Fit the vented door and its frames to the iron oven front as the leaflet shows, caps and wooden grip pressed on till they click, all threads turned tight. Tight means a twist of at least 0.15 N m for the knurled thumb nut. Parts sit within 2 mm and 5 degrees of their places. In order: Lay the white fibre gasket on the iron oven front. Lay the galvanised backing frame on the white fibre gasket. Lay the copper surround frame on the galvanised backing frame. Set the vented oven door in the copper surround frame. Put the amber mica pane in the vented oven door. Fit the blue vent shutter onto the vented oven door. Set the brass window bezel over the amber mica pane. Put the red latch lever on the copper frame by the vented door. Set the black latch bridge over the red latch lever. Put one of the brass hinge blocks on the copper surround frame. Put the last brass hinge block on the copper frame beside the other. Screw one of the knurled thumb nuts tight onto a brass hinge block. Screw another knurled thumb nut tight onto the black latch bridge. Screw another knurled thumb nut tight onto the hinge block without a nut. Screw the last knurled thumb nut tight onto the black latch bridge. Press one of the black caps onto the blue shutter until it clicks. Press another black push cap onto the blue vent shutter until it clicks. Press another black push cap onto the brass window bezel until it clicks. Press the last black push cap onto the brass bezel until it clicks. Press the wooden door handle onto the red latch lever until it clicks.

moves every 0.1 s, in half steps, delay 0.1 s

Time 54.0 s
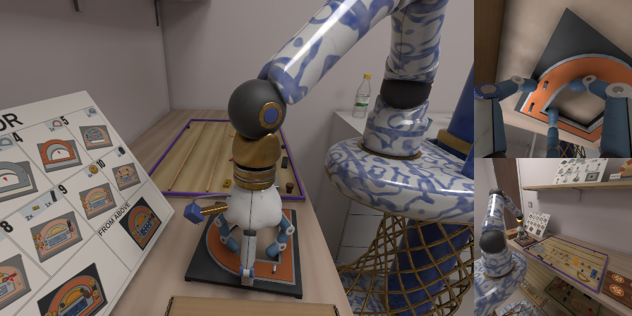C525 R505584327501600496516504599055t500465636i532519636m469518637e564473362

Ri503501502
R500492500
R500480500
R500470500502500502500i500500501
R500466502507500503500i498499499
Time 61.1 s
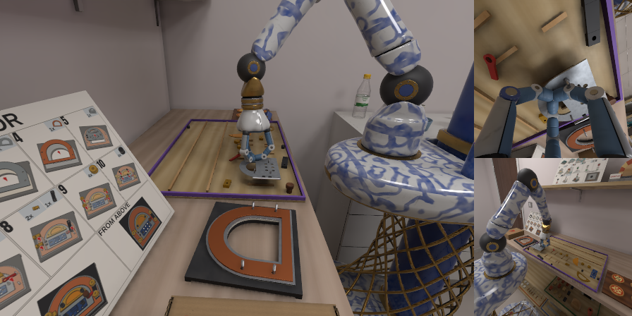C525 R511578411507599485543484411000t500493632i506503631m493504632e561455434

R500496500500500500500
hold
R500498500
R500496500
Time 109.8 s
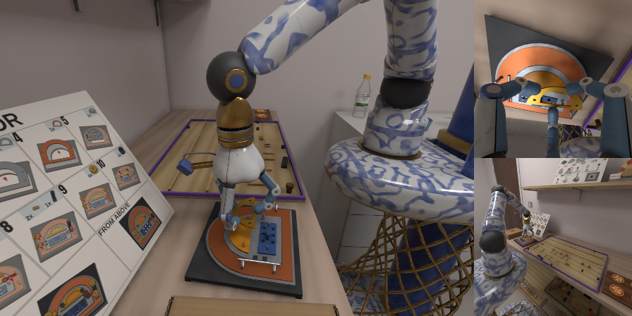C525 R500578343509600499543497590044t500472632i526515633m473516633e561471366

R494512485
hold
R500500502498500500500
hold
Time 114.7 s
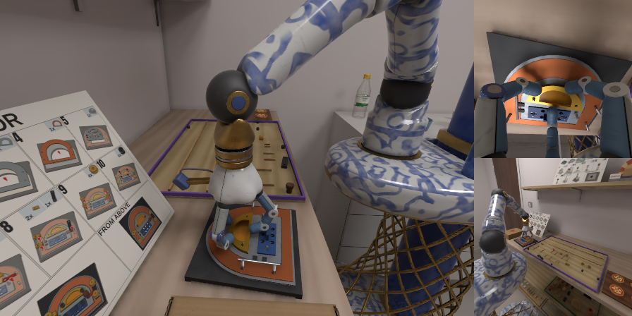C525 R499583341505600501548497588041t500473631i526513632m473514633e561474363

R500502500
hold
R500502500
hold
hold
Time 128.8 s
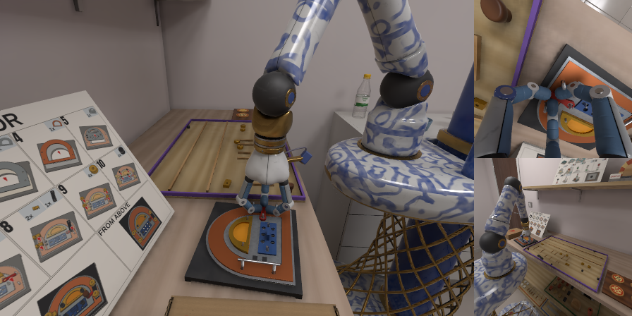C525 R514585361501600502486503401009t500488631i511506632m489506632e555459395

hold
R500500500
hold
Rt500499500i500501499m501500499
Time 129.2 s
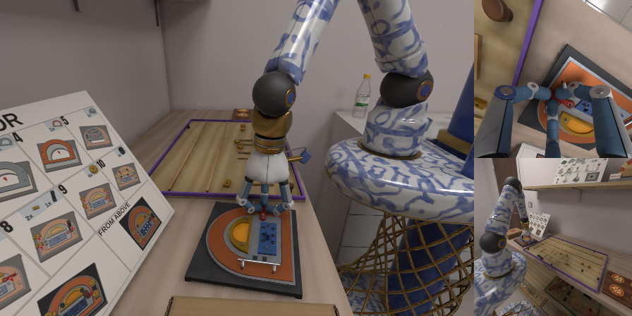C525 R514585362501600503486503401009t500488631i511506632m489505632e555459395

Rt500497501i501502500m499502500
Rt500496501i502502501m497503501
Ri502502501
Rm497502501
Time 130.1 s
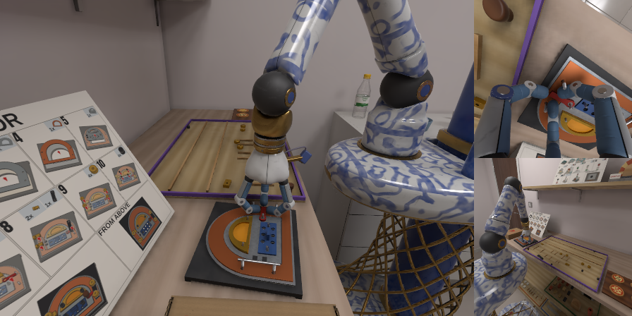C525 R514584362501600503486503401018t500484632i515509633m485509632e555459396

R499480492i500499500m501500500
R498480484498500500500i499500500
R496482474m501499500
R496486470496500503500i499500500
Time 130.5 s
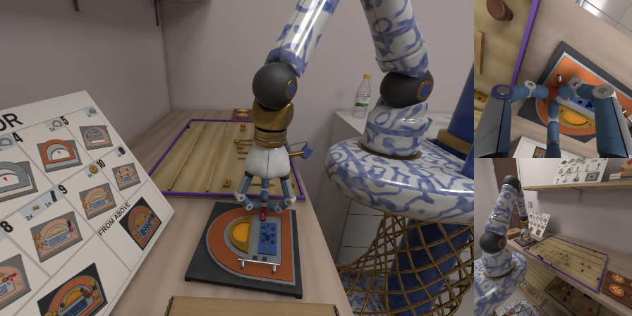C525 R513580359501600502486502401017t500483632i514509633m486509632e557458396

R496488470
R497490476
hold
R499498496
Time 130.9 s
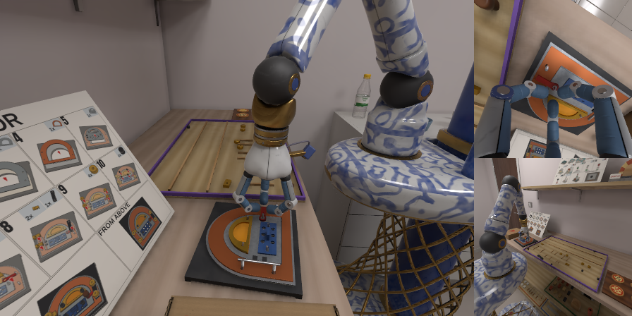C525 R513578354500600501486501401016t500483632i514508633m486508632e557458394

hold
hold
R507494519498506500500t500497500i503501500m497502500
R512490543498512500500t500492500i508504500m492505500
R523492574500518500500t500492500
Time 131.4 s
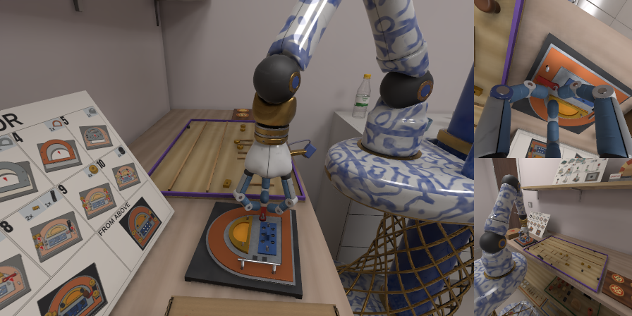C525 R514577357499600500482500402022t500480632i516509633m484509632e559456396

R528498595500524500500m495503500
R534500614500530498500
R539500630500534498500
R541502636500536498500
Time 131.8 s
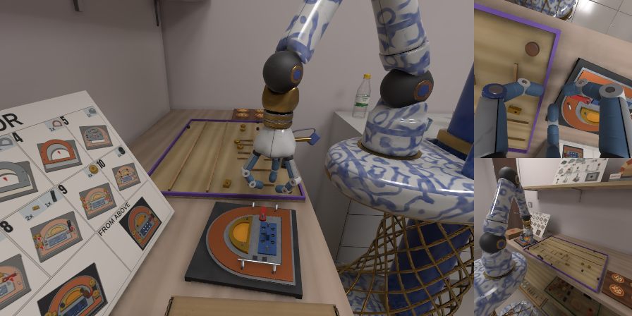C525 R519577377500600500466499406033t500475632i521512633m479512632e564452403

R539502634500534500500
R539502632500534500500
R538502628502534498500
R534508614502530498500
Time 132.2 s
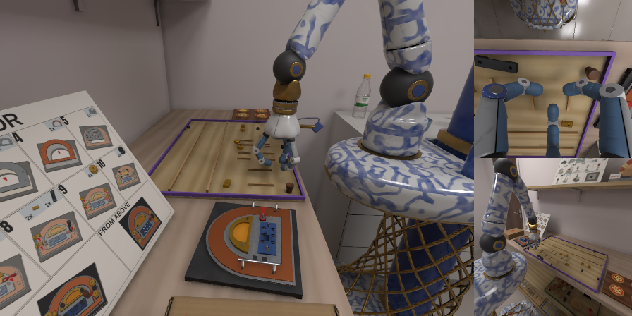C525 R528577407499600499441498419034t500475632i522512633m479512632e574446415

R527516593502524498500
R516526558500516500500
R506532527502508500500
R501522508
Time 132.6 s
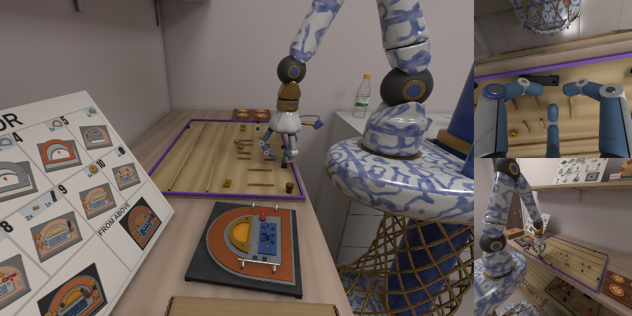C525 R532582421499600499431499427034t500475632i522512633m479512632e572447420

hold
R502500500500500500500
hold
hold
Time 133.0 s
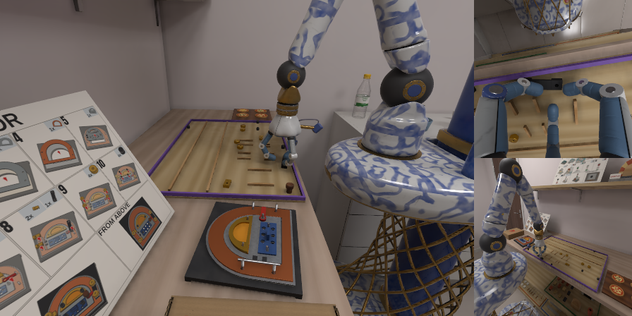C525 R532583421500600499431499428034t500475632i522512633m479512632e571447420

R504496512504502501500
R507494523510504503500
R508494529512504502500
R508494529514504502500
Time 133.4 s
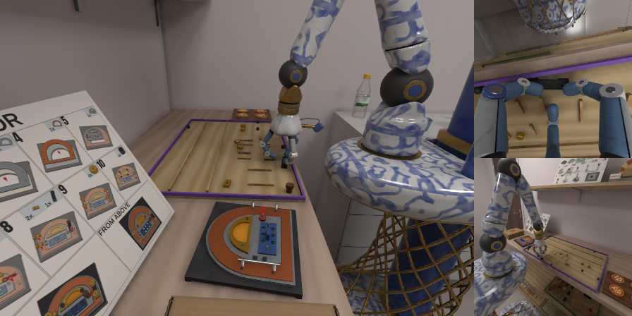C525 R533582425498600505430503429034t500475632i522512633m479512632e573447419

R510494531515504504500
R510496527513504504500
R506506517508502503500
R501514508
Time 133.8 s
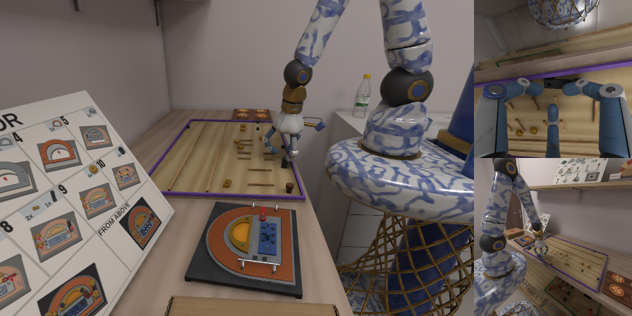C525 R535582431496599514428507431034t500475632i522512633m479512632e574446416

R500512502
R500504498
R497500490
R490498483
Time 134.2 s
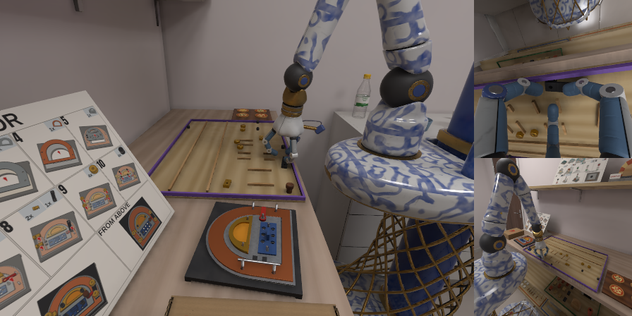C525 R535584431496599514428507431034t500475632i522512633m479512632e572447415

R485498478
R484500476
R486500476
R486500476
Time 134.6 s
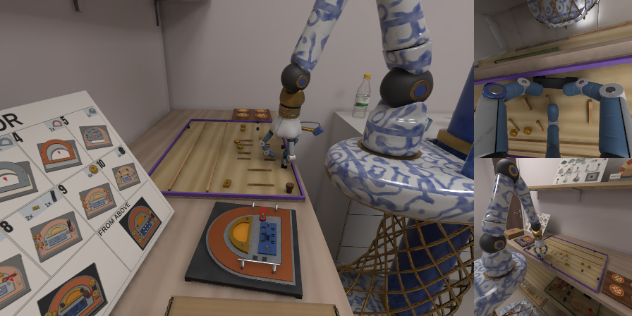C525 R532584426496599515428508431034t500475632i522512633m479512632e571448413

R484498476
R484498476
R484500476
R487500478
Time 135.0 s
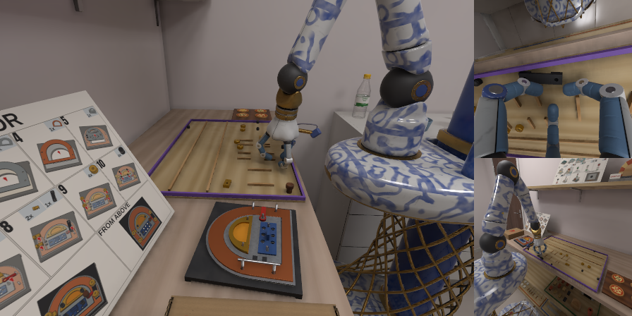C525 R529584421496599515428508431034t500475632i522512633m479512632e569448411

R485500478
R485498478
R487500478e495504482
R489498479
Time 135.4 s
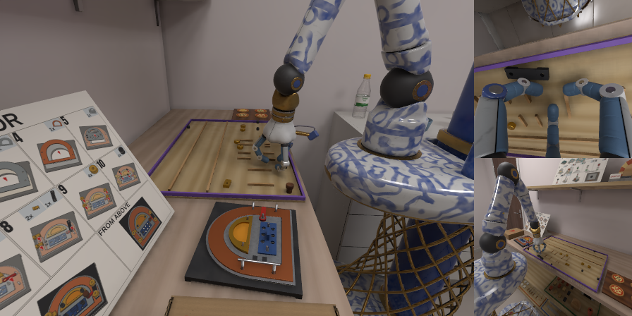C525 R526584416496599514428507431034t500475632i522512633m479512632e568449408

R494492483498500498500
R500484486495500497500
R504488483493500495500
R505498477493500491500
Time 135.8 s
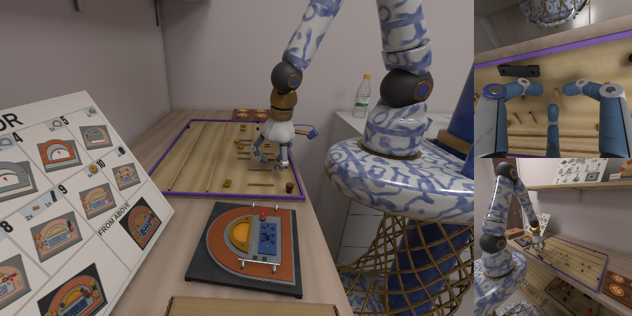C525 R525581412498599512428507431034t500475632i522512633m479512632e569449408

R504504473490502489500
R504504473490502489500
R507502477491500491500
R505502479491500493500
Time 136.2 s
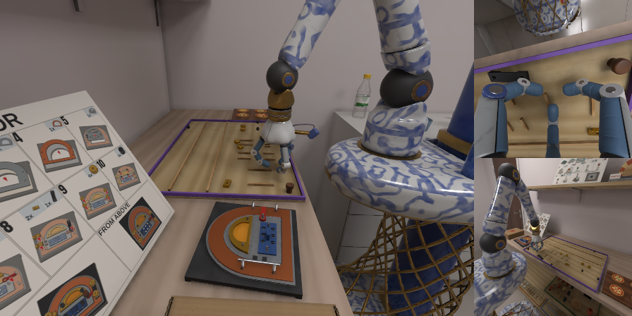C525 R527582407506600506428508431034t500475632i522512633m479512632e567450410

R502502488
R501500496498500498500
hold
hold
R500494500500514502500
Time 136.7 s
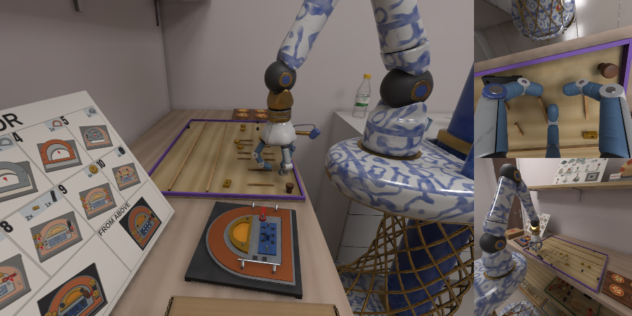C525 R527582405508600503428508431034t500475632i522512633m479512632e566450410

R500486500501532504500
R502478502499550506500
R502474502499560508500
R502472500499564508500
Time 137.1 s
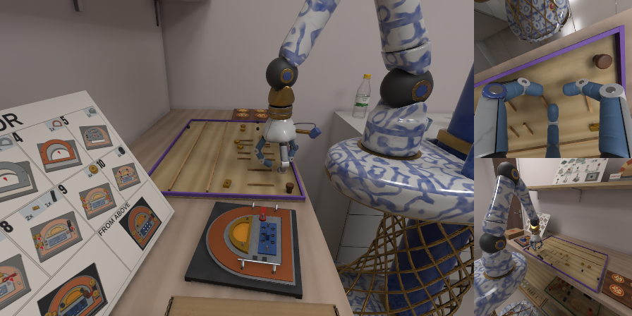C525 R527579405505600501413505451034t500475632i522512633m479512632e571448410

R500474500499560508500
R500480500499548506500
R502486502499534504500
R502492500498516502500
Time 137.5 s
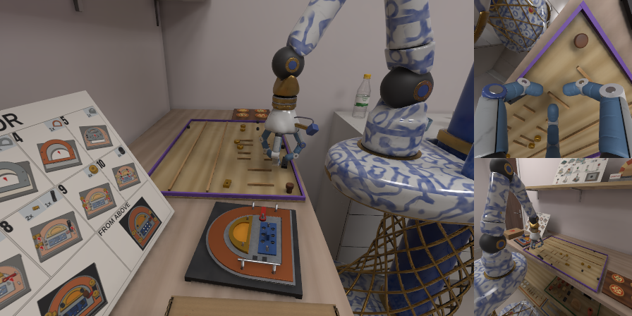C525 R527574405500600500401500488034t500475632i522512633m479512632e577445409

hold
R498500500500500500500
hold
hold
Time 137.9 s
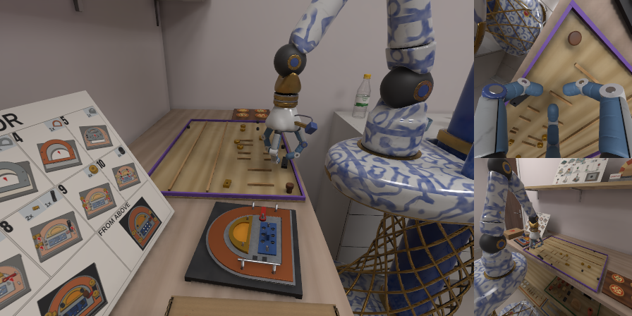C525 R527574405499600500400499493034t500475632i522512633m479512632e577445409

R508502515500508498500
R515504532500518498500
R521508550500528498500
R527514559500534498500
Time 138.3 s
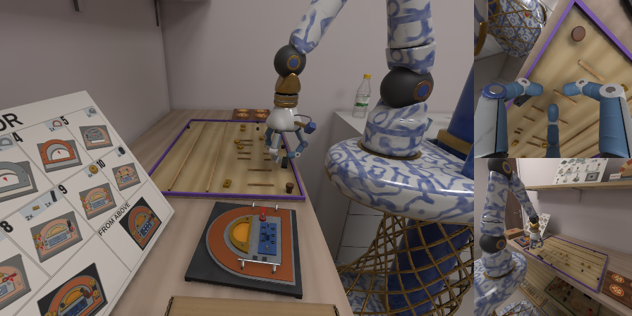C525 R529574409500600500400500501034t500475632i522512633m479512632e578445411

R527522559500534500500
R523528551500530500500
R515528532500518500500
R506526513
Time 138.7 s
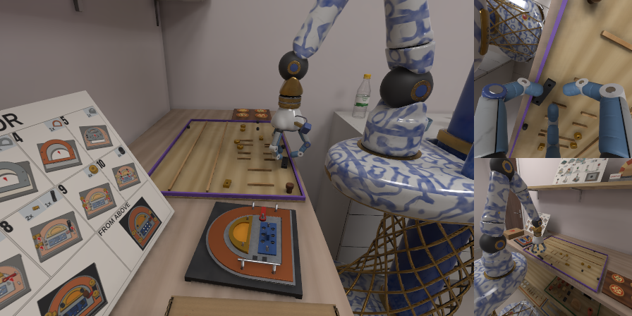C525 R534579420501600499403501524034t500475632i522512633m479512632e575446414

R500516502500502500500
hold
R500500500
R500500500
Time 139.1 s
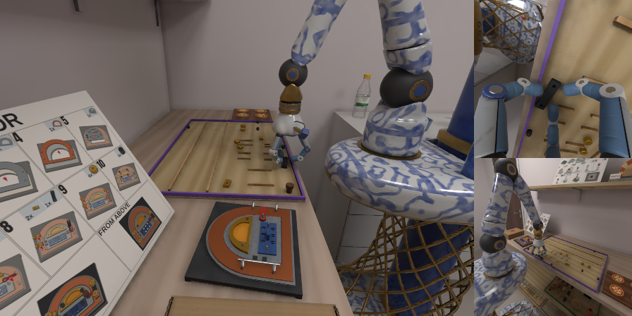C525 R534582421501600499403501526034t500475632i522512633m479512632e573447414

R500500500500498500500
R498500502502494500500
R499500504502488500500
R499500504502484500500
R501500506502484502500
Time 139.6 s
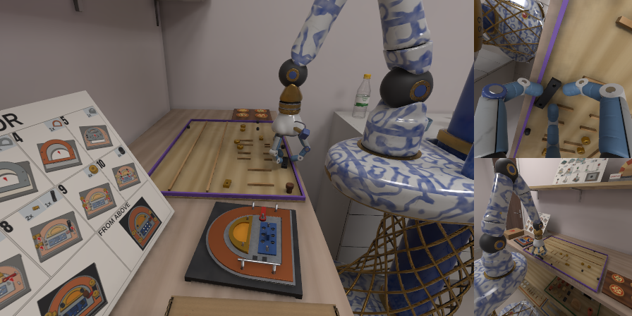C525 R534582422501600500402501520034t500475632i522512633m479512632e572447414

R501500506502484502500
R501500506502484500500
R499500506504484499500
R499500504504484499500
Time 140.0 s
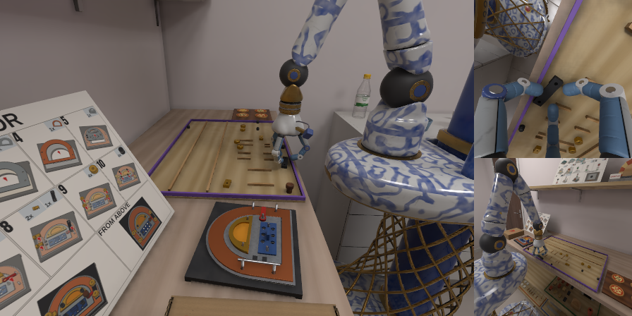C525 R534582423501600502400500508034t500475632i522512633m479512632e573447414

R501500504502484500500
R501500506502484500500
R501500506502486502500
R501498506502484502500
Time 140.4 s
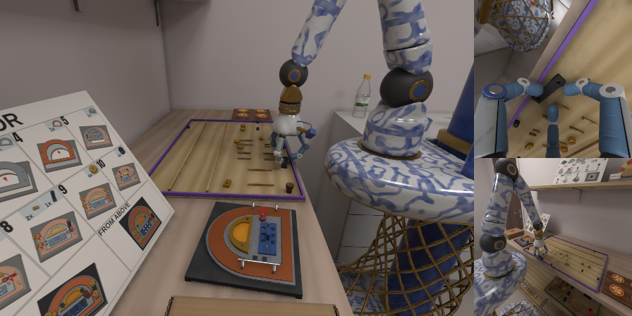C525 R534582424500600504400500497034t500475632i522512633m479512632e573447415

R501498506502484500500
R499500506504484499500
R499502504504484499500
R501500504502484500500
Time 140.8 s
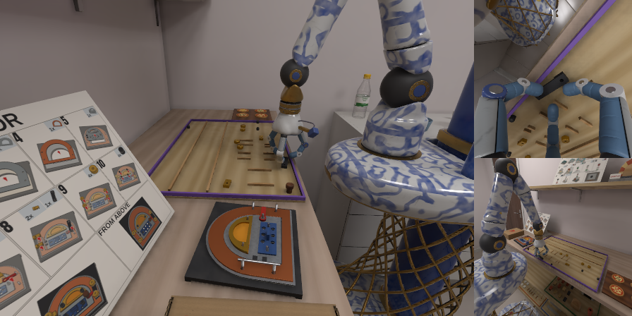C525 R534582425499600506401500485034t500475632i522512633m479512632e573447415

R501500506502484500500
R499500506502484500500
R499500506504484499500
R501500506504484499500
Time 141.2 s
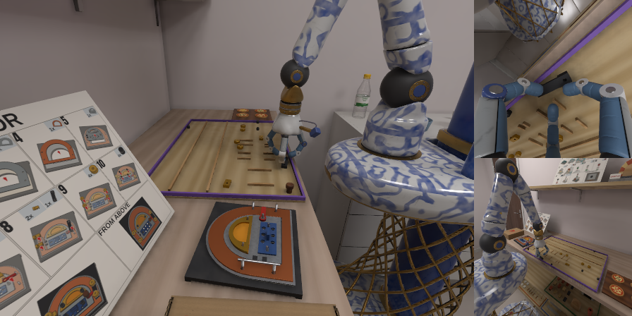C525 R534582426499600507404501474034t500475632i522512633m479512632e573447415

R501500506502484500500
R501500506502486500500
R501500506504486499500
R501500504504484499500
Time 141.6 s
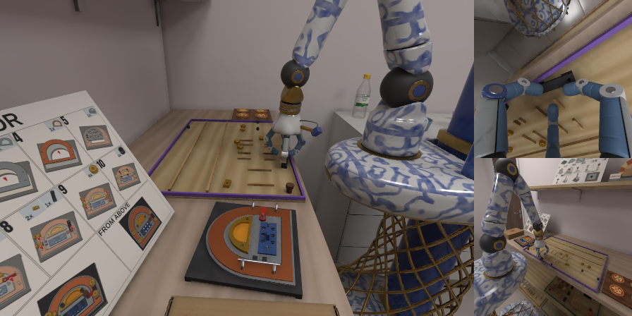C525 R534582428498600509407501463034t500475632i522512633m479512632e573447415

R499500504502484500500
R499500506502484500500
R499500506504484499500
R501500506504484499500
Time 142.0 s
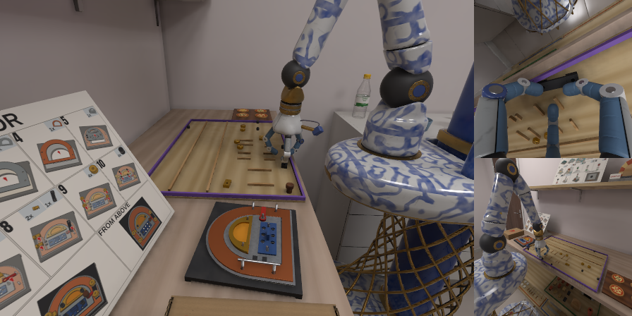C525 R534583429497599510412503453034t500475632i522512633m479512632e573447415

R501500506504484497500
R499498506504484497500
R499498504502484500500
R501500504502484500500
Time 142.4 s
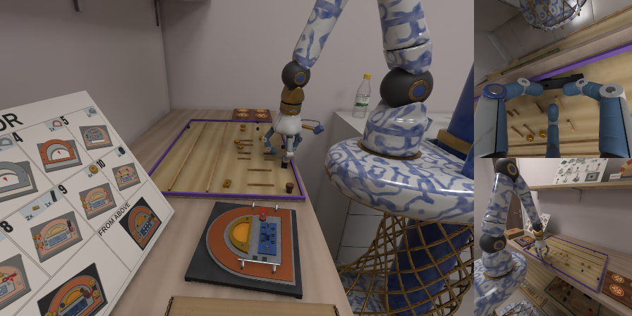C525 R534582430497599512418505443034t500475632i522512633m479512632e573447415

R501500506504484499500
R499500506504484497500
R499500506504484497500
R501502506502486500500
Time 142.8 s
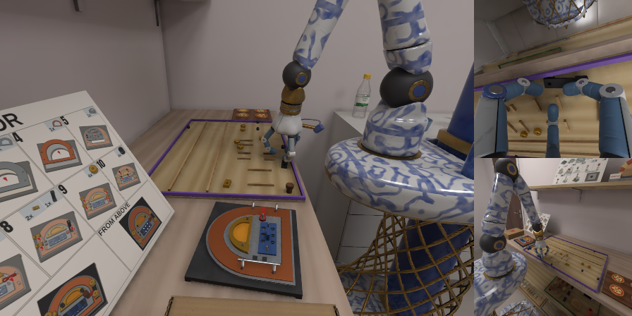C525 R534583431497599514425507434034t500475632i522512633m479512632e573447415

R501510504502490500500
R500516502
R500514500
R500506498
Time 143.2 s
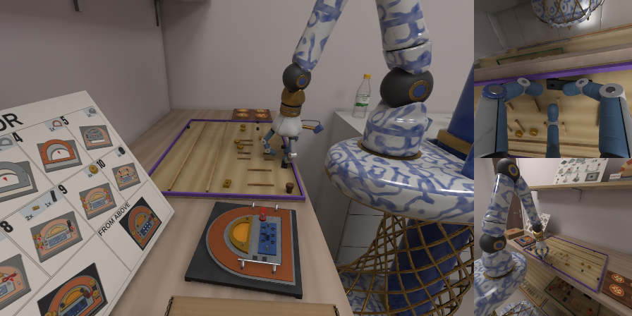C525 R534585432496599515430508429033t500475632i521512631m479512632e570448415

R495502493
R490502483
R486502476i503503503
R486502474
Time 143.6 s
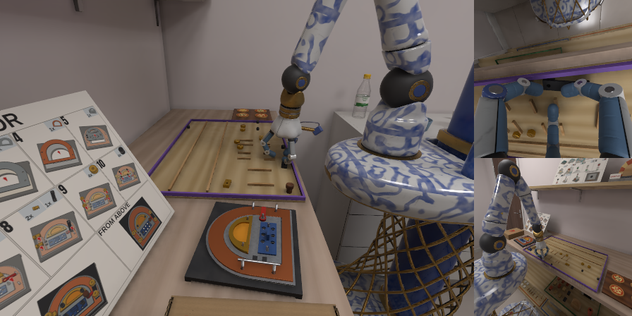C525 R533585430496599515430508429032t500475632i520510630m479512632e570448414

R486502476i504504504
R486502476
R486502474i505505504
R486502474i505505504
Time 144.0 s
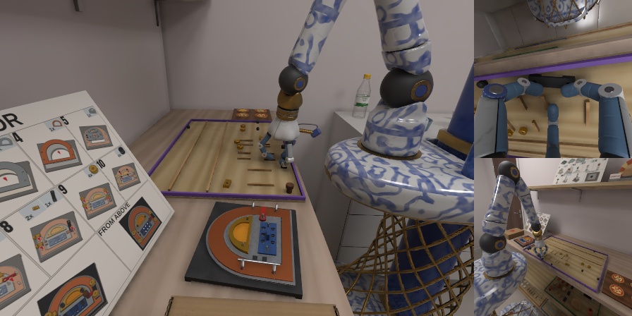C525 R530585425496599515430508429032t500475632i520510631m479512632e569449411

R488502475i505505505
R486502476i505505504
R486498476i500499499
R488498475i498498497
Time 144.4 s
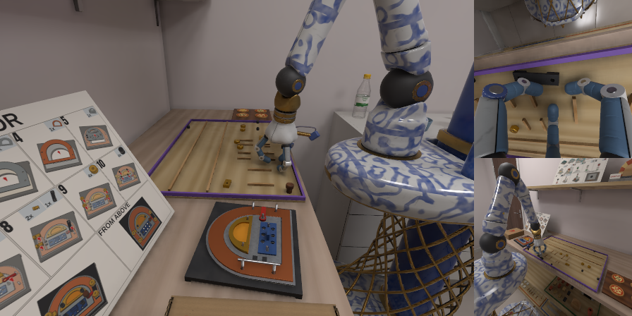C525 R527585419496599515430508430036t500475632i524516635m479512632e567449409

R489500477i497497498
R489498479
R494490483498500500500
R500484486496500499500
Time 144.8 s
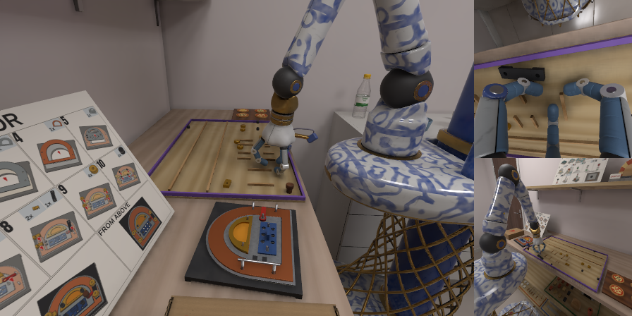C525 R525585415496599515429508430034t500475632i522513633m479512632e567450407

R506486483491500495500
R505494477487500496500
R507498475487500496500
R507500475487500496500
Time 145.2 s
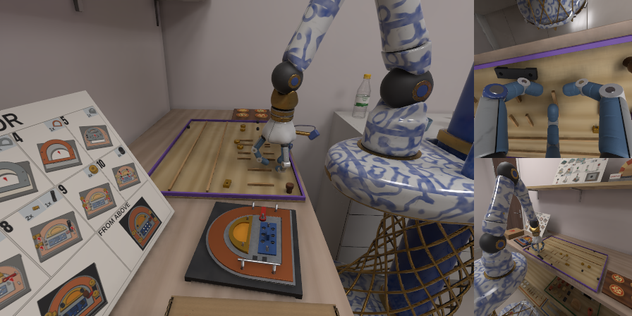C525 R526583410499600508429505429034t500475632i521512633m479512632e569449410

R504500483491500495500
hold
hold
hold
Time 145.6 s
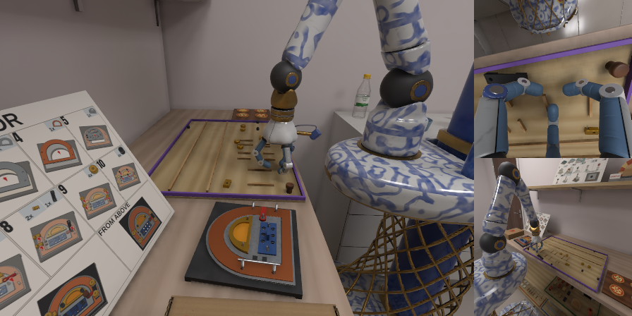C525 R527583407501600503430503429034t500475632i521512633m479512632e568449411

R503498492496500499500
R504498485493500497500
R503498490
hold
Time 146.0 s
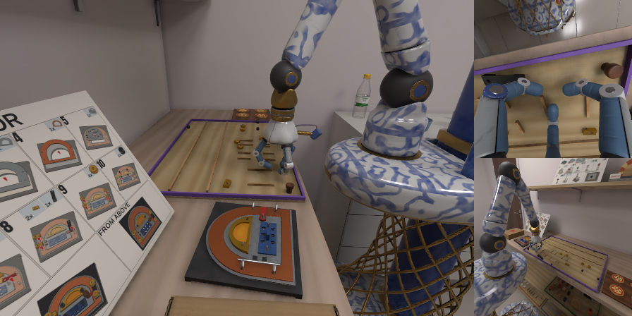C525 R527582405502600501430502429034t500475632i521512633m479512632e568449412

R500500498498500500500
hold
hold
R500494502500514500500
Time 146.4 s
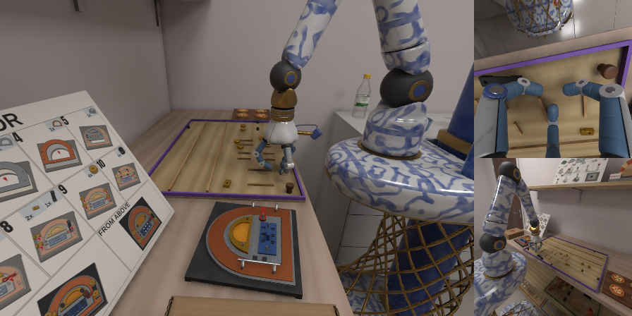C525 R527582405502600500430502429034t500475632i521512633m479512632e568449412

R500486502500532502500
R502478500500548502500
R502474498500560502500
R500472500500564502500
